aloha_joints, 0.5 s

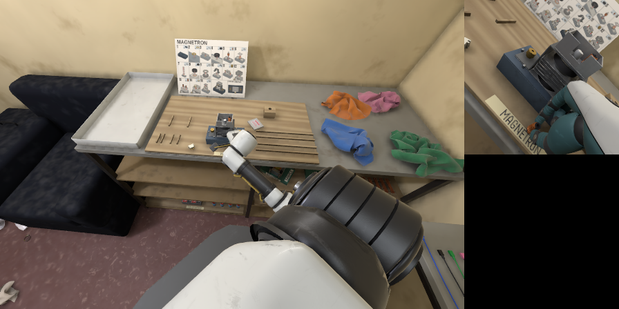R joints -5 21 108 -5 -66 39, 431 -383 42, 10 -5 -99, 87 -48 11, 1, tips 15 34 125, 16 57 126, 6 44 72, -10 40 63, -21 39 58. Torso joints 442. Base. Head -41 53. Camera 47 -53 677, 45 -39 -80, -65 -76 0
[-0.092, 0.369, 1.888, -0.080, -1.158, 0.674, 0.01, 0.015, 0.034, 0.125, 0.016, 0.057, 0.126, 0.006, 0.044, 0.072, -0.010, 0.040, 0.063, -0.021, 0.039, 0.058, 0.442, 0.000, 0.000, 0.000, -0.710, 0.926]

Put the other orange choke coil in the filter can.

[-0.072, 0.412, 1.982, -0.037, -1.269, 0.676, 0.00, 0.016, 0.047, 0.121, 0.018, 0.045, 0.122, 0.006, 0.044, 0.067, -0.010, 0.041, 0.059, -0.021, 0.040, 0.054, 0.442, 0.000, 0.000, 0.000, -0.709, 0.926]
